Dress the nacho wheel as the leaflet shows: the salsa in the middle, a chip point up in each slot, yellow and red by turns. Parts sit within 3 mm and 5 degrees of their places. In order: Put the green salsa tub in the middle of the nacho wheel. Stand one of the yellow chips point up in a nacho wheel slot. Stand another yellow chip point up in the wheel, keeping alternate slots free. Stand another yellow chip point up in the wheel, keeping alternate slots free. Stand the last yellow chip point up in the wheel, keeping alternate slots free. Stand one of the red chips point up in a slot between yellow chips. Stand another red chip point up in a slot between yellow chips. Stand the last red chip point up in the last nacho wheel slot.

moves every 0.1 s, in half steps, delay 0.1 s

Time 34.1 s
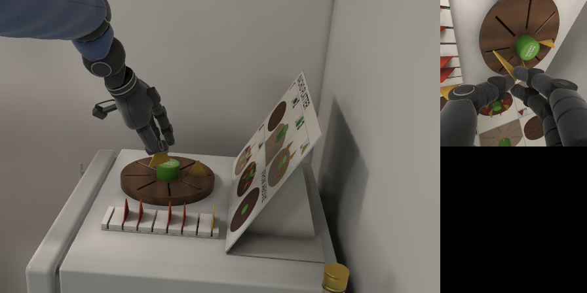C523 R474617525540581543496455589000t500491676i515508678m485506678e424515387

R443524565500546500500e584512613
R451532556501544501500e585528620
R462536545501540501500e572516629
R469538537500540500500
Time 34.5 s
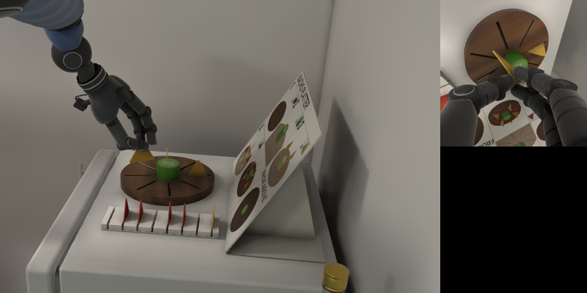C523 R465623536550581530522454586000t500491676i515508678m485506678e438516406

R476538527500536500500e533462637
R486532518497532500500e515446624
R494520505497522500500e505460577
Re500486524
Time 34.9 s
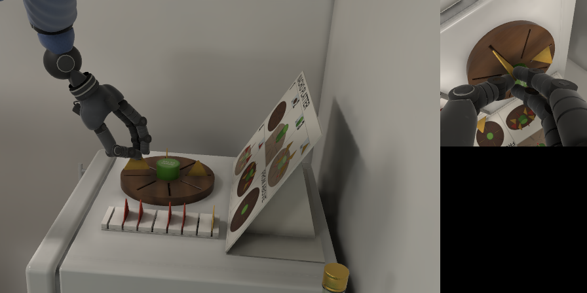C523 R461631540557581516543454578000t500491676i515508678m485506678e446507439

hold
hold
hold
hold
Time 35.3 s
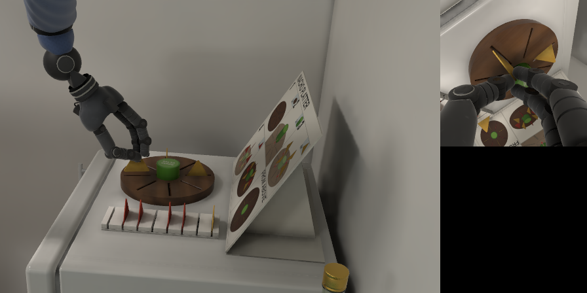C523 R462631540557581516544454577000t500491676i515508678m485506678e445507439

R497498506
R497500506
hold
hold
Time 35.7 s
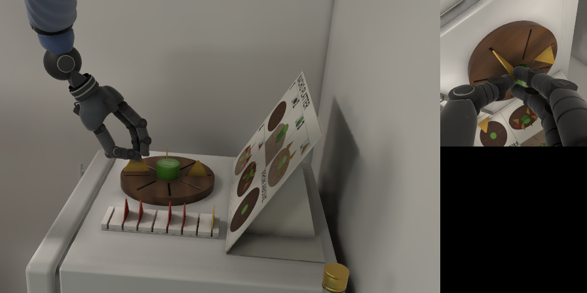C523 R461631540557581516544454578000t500491676i515508678m485506678e446507440

hold
R500502503497502503500
R501506504494502503500
R500508506
R498510504
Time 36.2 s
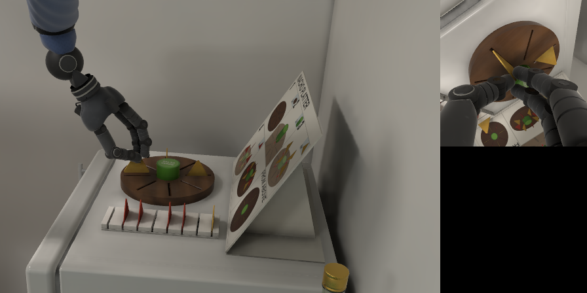C523 R462633541556582513545457578000t500491676i515508678m485506678e446507443

R499512501
R499514501
R499512501
R497510503
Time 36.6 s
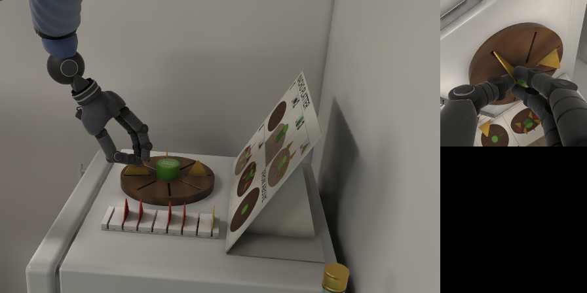C523 R462635541556582513545457578000t500491676i515508678m485506678e447509443

R497506503
hold
hold
hold
hold
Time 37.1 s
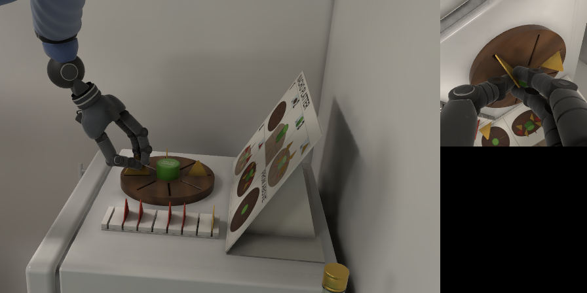C523 R462637541556582513545457578000t500491676i515508678m485506678e448510444

R499498501
R500498500
hold
R499498501
hold
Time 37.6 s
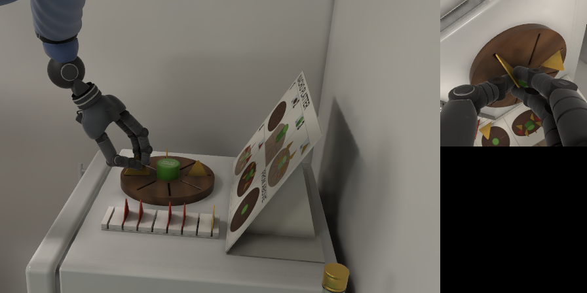C523 R462637540556582513545457578000t500491676i515508678m485506678e448511443

hold
R497486503
R497478503
R499484501
R499494501
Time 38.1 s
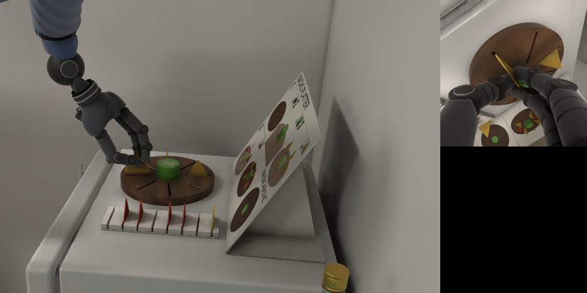C523 R462635540556582513545457578000t500491676i515508678m485506678e447509443

hold
hold
R499502501496498498500e501498507
R499508501493498498500e504500516
